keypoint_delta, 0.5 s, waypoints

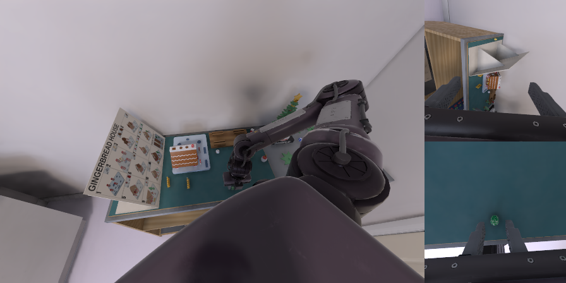R 103 665 249, 0 100 0, 99 0 14, 33. L -475 351 -178, 4 50 87, -10 -86 50, 110. Base. Head -38 52. Camera 715, 0 79 62, 100 0 0

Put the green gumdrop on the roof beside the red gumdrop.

R499522500499499500499499502 L499500500502500500501500500 B500500500
